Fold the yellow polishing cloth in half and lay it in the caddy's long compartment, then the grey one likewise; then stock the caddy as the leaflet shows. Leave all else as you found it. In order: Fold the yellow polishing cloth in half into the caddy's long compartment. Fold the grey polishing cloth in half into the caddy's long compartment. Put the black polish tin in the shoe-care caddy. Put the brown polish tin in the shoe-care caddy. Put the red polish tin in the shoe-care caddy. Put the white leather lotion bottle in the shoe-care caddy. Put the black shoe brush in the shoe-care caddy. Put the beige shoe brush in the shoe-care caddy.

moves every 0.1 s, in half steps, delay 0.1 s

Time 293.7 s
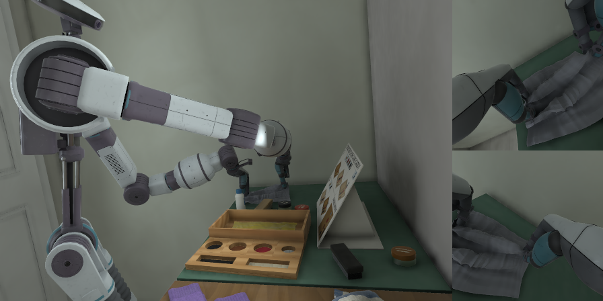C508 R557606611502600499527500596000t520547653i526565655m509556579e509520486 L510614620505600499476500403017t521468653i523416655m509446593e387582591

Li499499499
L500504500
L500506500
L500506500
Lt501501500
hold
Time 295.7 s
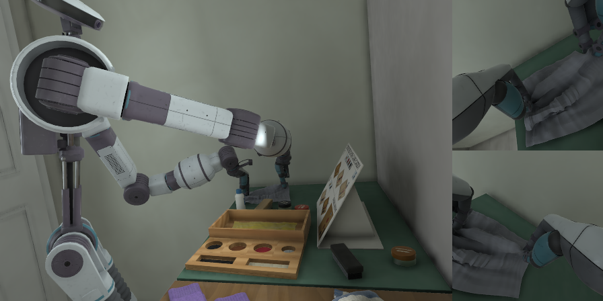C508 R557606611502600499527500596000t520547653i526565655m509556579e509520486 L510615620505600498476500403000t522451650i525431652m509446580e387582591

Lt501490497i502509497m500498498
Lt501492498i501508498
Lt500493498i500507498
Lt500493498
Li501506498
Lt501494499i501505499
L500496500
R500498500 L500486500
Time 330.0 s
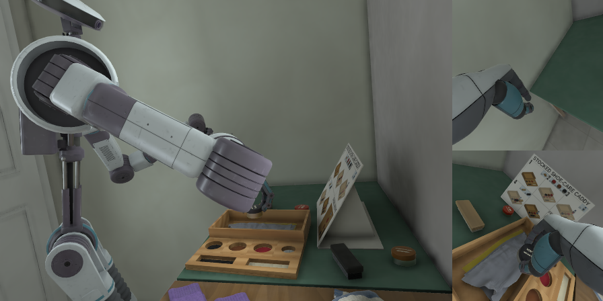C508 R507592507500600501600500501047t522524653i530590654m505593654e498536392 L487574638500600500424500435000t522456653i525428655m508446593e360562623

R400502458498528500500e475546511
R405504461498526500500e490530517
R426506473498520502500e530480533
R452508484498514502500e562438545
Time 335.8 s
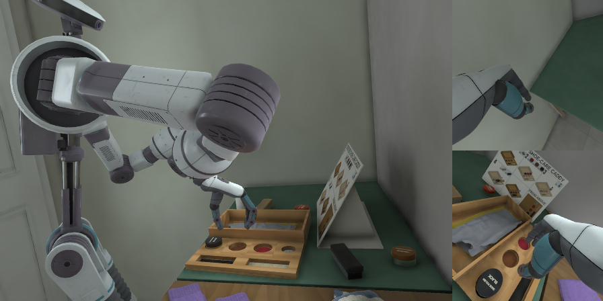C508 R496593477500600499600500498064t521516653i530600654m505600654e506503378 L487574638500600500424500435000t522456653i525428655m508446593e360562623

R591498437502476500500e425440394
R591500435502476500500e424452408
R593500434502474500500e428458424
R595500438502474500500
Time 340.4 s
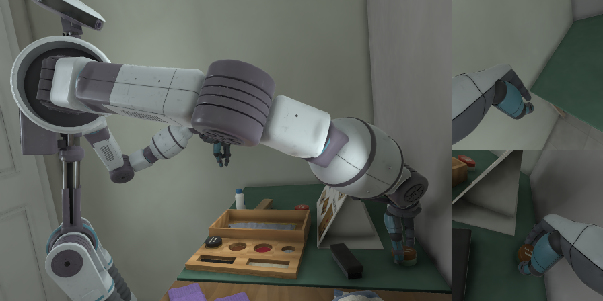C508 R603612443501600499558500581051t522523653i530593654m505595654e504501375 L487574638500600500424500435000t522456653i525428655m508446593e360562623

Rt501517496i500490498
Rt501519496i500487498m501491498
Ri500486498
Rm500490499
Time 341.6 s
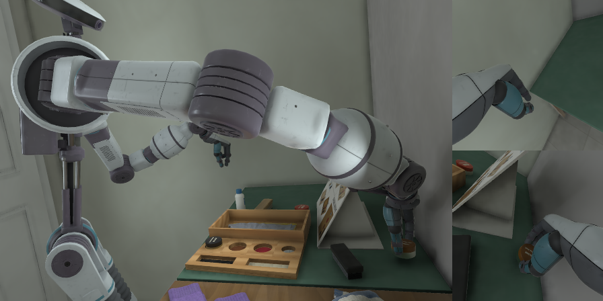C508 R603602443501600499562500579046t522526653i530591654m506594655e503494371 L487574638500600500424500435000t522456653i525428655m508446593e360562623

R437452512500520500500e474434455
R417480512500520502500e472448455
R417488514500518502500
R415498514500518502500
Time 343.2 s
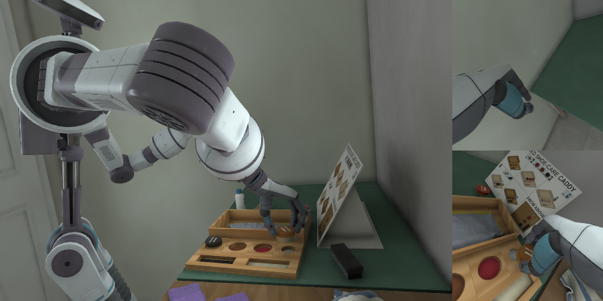C508 R525595467501600499597499523046t522526653i530591654m506594655e490493356 L487574638500600500424500435000t522456653i525428655m508446593e360562623

R408504553498526502500e550542560
R410502553498524500500e551550572
R410504553498524500500e552558584
R411512551498524502500e549566593
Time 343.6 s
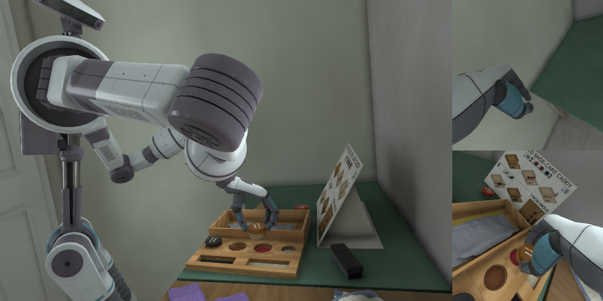C508 R505595478501600500600499504046t522526653i530591654m506594655e500503370 L487574638500600500424500435000t522456653i525428655m508446593e360562623

R434532540498518502500e534562579
R464552522498510502500e514550553
R487548508e503532528
R496532500e499516512
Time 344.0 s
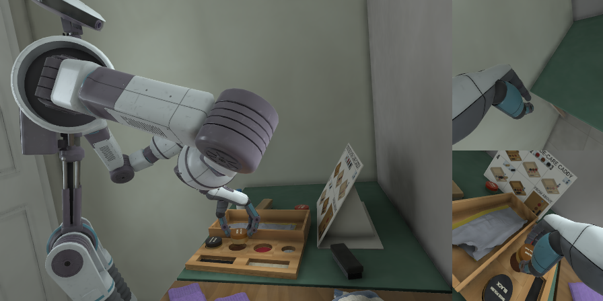C508 R496603484500600499600500495046t522526653i530591654m506594655e504513381 L487574638500600500424500435000t522456653i525428655m508446593e360562623

R500514500
hold
hold
hold
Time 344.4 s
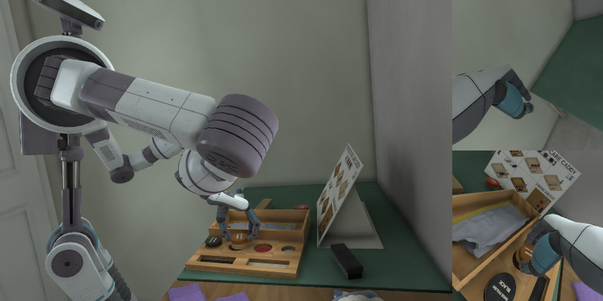C508 R496605484500600499600500495046t522526653i530591654m506594655e504515382 L487574638500600500424500435000t522456653i525428655m508446593e360562623

hold
R496500500
R490500503
R489502505
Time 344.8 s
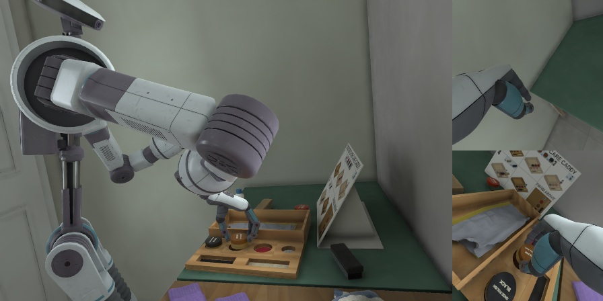C508 R495606484500600499600500495046t522526653i530591654m506594655e504515383 L487574638500600500424500435000t522456653i525428655m508446593e360562623

R493504505
R496508502
R498510500
R500512500
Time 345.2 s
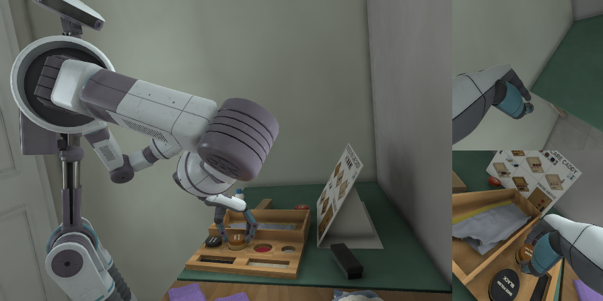C508 R494607485500600499600500495046t522526653i530591654m506594655e504517384 L487574638500600500424500435000t522456653i525428655m508446593e360562623

R500512500
R498510500
R500510500
R500508500
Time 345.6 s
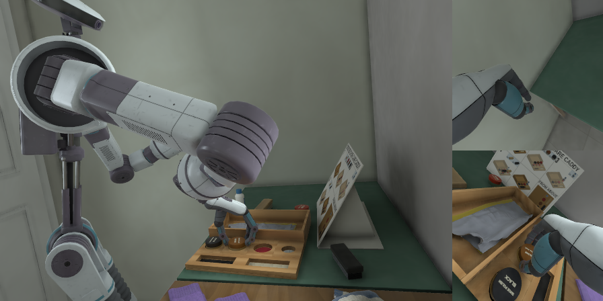C508 R494609485500600499600500495046t522525653i530591654m506593654e504518384 L487574638500600500424500435000t522456653i525428655m508446593e360562623

R500500500
hold
hold
hold
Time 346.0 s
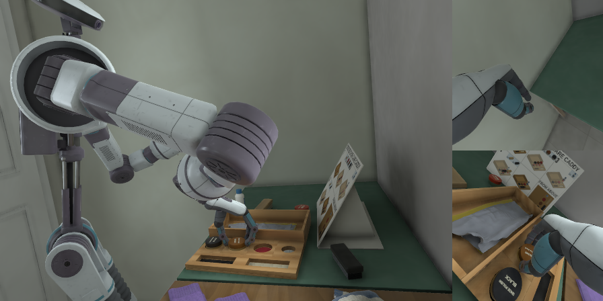C508 R494609485500600499600500495046t522525653i530591654m506593655e504518384 L487574638500600500424500435000t522456653i525428655m508446593e360562623

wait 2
Rt501515498i500491499m500494498
Rt500506499i500497499m500498499
Rt500499500i500501500m500501500
hold
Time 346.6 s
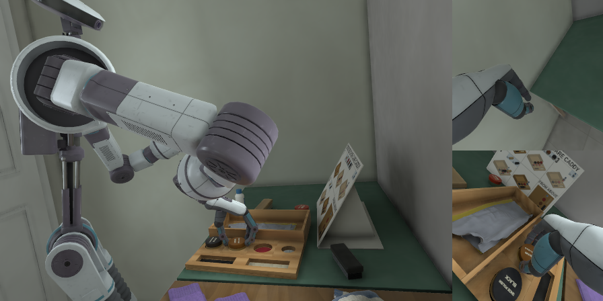C508 R494609485500600499600500495049t522523653i530592654m505594654e504518384 L487574638500600500424500435000t522456653i525428655m508446593e360562623

Ri500501500m500501500
Rt500500499i500501500m500501500
Rt500498500i500503500m500503500
Rt500497500i500503500m500503500
Rm500502500
Rm501500500
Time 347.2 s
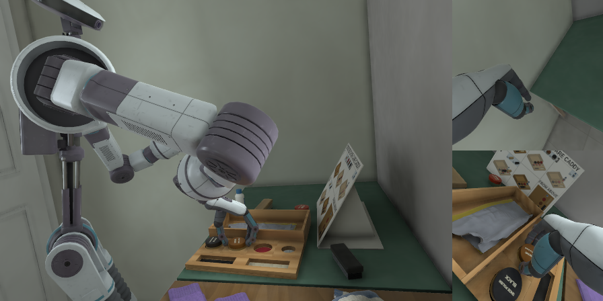C508 R494609485500600499600500495055t521521653i530595654m505598654e504518384 L487574638500600500424500435000t522456653i525428655m508446593e360562623

Rm500499500
Rm500499500
Ri500501500
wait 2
R500486500500502500500t500496500i500503500m500503500
R502470500500506500500i500504500m500504500
R510448503500512500500m500503500
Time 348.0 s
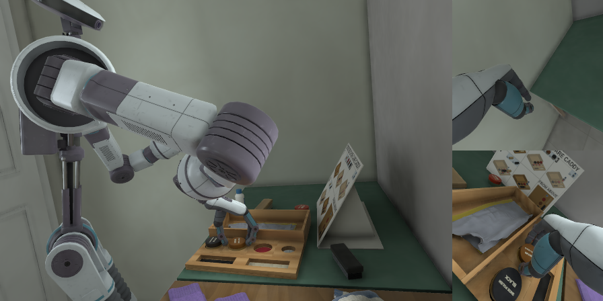C508 R494607485500600499600500494059t521518653i530598654m506598654e504517384 L487574638500600500424500435000t522456653i525428655m508446593e360562623

R523436509500518500500e516480512
R553450522500524500500e524482529
R583474534498530500500e525492543
R597490539498532500500e524500549
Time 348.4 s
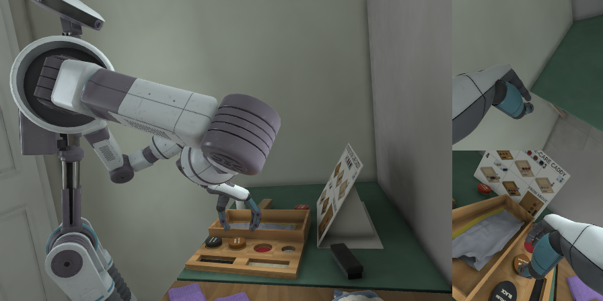C508 R502597488500600500598500479063t521516653i530600654m506600654e508514389 L487574638500600500424500435000t522456653i525428655m508446593e360562623

R602494540500532500500e522502552
R597500539500532500500e523506554
R596498543500532498500e521508560
R594498547500534498500e520510568
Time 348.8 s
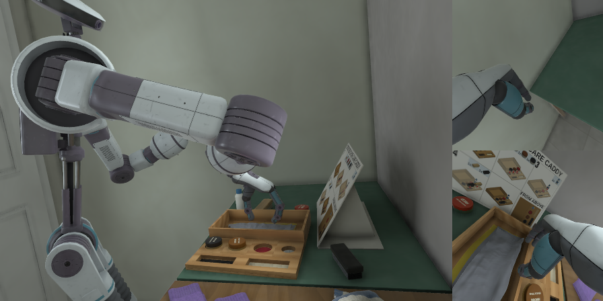C508 R524596497499600499590501455063t521516653i530600654m506600654e513515400 L487574638500600500424500435000t522456653i525428655m508446593e360562623

R591498553500534498500e522512578
R584500562500534498500e521516588
R579500571500536498500e518516599
R572498580500536498500e513516607
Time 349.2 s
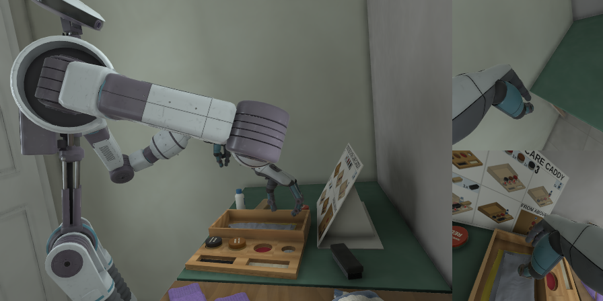C508 R543596509498600499575501434063t521516653i530600654m506600654e517518419 L487574638500600500424500435000t522456653i525428655m508446593e360562623

R561498585500534496500e508516616
R549500593500534496500e503516623
R544500597502534498500e495512629
R542504598502534498500e488508632
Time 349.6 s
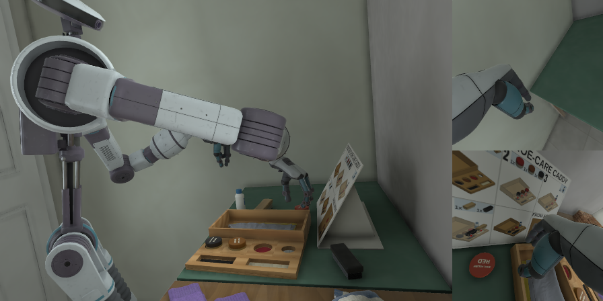C508 R556596528499600500554500416063t521516653i530600654m506600654e518522446 L487574638500600500424500435000t522456653i525428655m508446593e360562623

R537512592500530498500e482508631
R524538564500520498500e478516599
R512556533500510496500e479522557
R507546509
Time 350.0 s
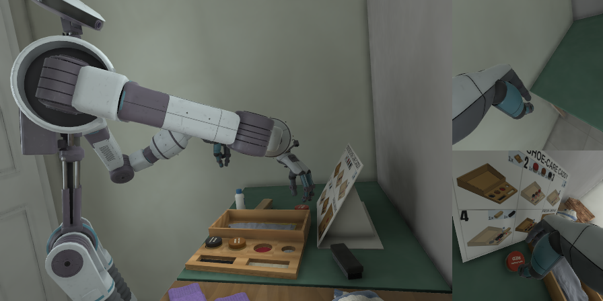C508 R563602545498600499537500407063t521516653i530600654m506600654e513524468 L487574638500600500424500435000t522456653i525428655m508446593e360562623

R502528500
R502512498502500498500
hold
hold
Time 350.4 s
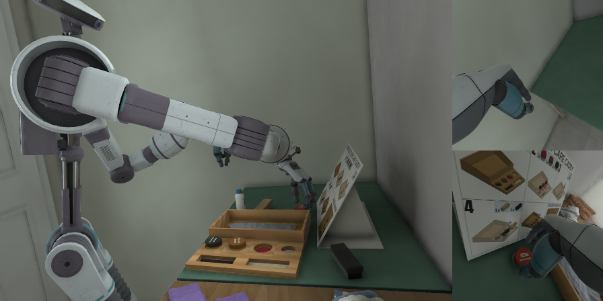C508 R563607545500600500536500407063t521516653i530600654m506600654e512526469 L487574638500600500424500435000t522456653i525428655m508446593e360562623

hold
R500502498
R500506498
R502510498
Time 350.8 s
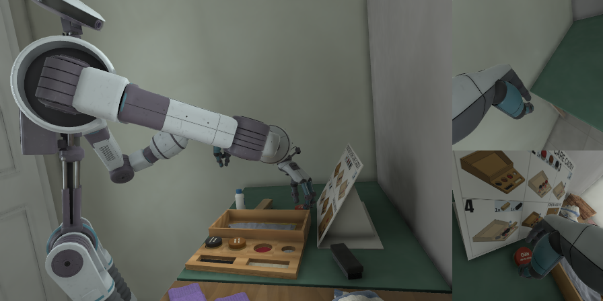C508 R563607545500600500536500407063t521516653i530600654m506600654e512526469 L487574638500600500424500435000t522456653i525428655m508446593e360562623

R502510500
R502510502
R500510502
R500512500
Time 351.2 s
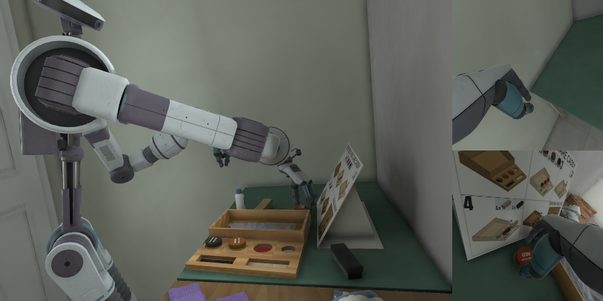C508 R564609545500600500536500407063t521516653i530600654m506600654e512527469 L487574638500600500424500435000t522456653i525428655m508446593e360562623

R500512500
R500512500
hold
hold
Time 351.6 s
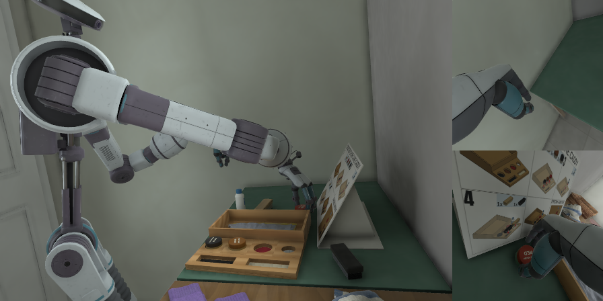C508 R564612545500600500536500407063t521516653i530600654m506600654e511528470 L487574638500600500424500435000t522456653i525428655m508446593e360562623

hold
Rt500504500i499497500m500497500
Rt500507500i499494500m500494500
Rt500505500i500491500m500491500
Rt500499500i500496500m500495500
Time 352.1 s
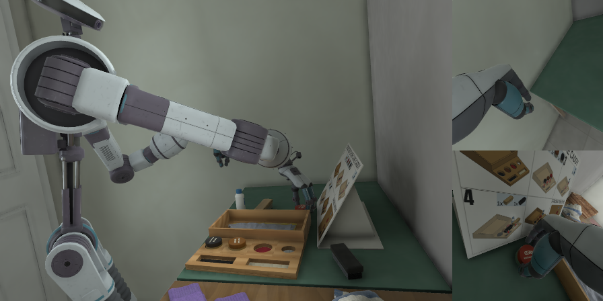C508 R564612545500600500536500407056t521520653i530596654m506596654e511528470 L487574638500600500424500435000t522456653i525428655m508446593e360562623

Ri500496500m500495500
Ri500496500m500501500
Rm500501500
Rt500507500i500498500m500498500
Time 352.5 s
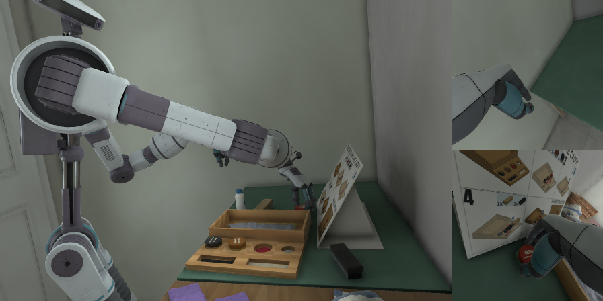C508 R564612545500600500536500407053t521518653i530590654m506592655e511528470 L487574638500600500424500435000t522456653i525428655m508446593e360562623

Rt501515499i500494499m500494499
Rt501523497i500490498m500491498
Ri500488498
Rt501521496i500486497m501490498
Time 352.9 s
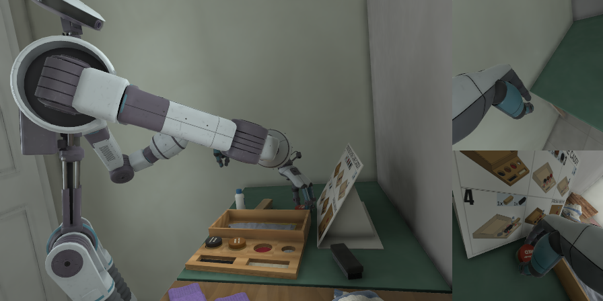C508 R564612545500600500536500407047t522522653i530589654m505591655e511528470 L487574638500600500424500435000t522456653i525428655m508446593e360562623

hold
Rt501520497i499488498
Rt501519497m500491498
R500496500t501517497i499490498m500492498
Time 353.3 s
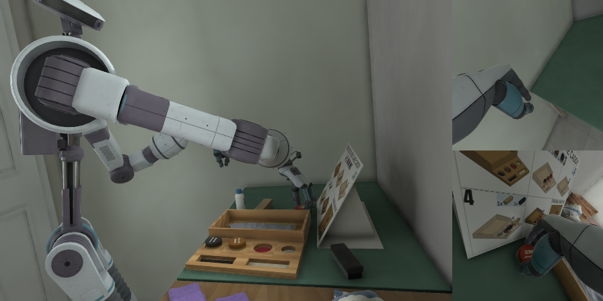C508 R564612545500600500536500407047t521522653i530588654m506590655e511528470 L487574638500600500424500435000t522456653i525428655m508446593e360562623

R500484500500498500500t501516497i499491498
R502462500500496500500t501514498i500492498m501493498
R502434500500494500500e520466481
R495414495500492500500t501513498i500493498m501494498e525458471
